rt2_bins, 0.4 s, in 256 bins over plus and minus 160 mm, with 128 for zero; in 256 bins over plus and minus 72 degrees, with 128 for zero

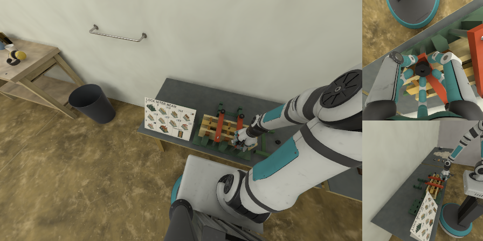R 371 -74 209, 0 -2 -100, 99 10 0, 46, tips 0 -31 147, 30 -10 147, 18 25 146, -18 25 146, -30 -10 147. Base. Camera 6 206 950, 48 14 -86, 29 -96 0

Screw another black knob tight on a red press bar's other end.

0 128 128 129 129 128 209 181 128 128 128 128 128 128 128 128 128 128 128 128 128 128 128 128 128 128
